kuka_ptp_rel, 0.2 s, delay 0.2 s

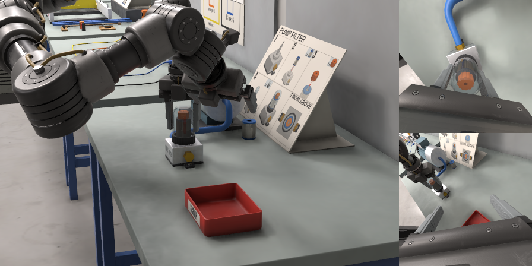R joints 33 78 -12 112 -67 23 -107, 481 -399 233, 41 67 -63, 82 -57 -7, 110. L joints 102 -16 -108 82 -70 15 -111, 454 -101 93, 0 0 -100, 87 -49 0, 56. Torso joints 745. Base. Camera 138 -1658 596, 21 93 -31, 97 -23 -1

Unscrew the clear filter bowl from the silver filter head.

R: PTP_REL {A1 -0.31, A2 0.14, A3 0.14, A4 0.13, A5 0.23, A6 0.03, A7 0.04}
L: PTP_REL {A1 0.01, A2 0.00, A3 0.03, A4 0.15, A5 0.02, A6 -0.19, A7 23.11}
L: GRIP(46.7)
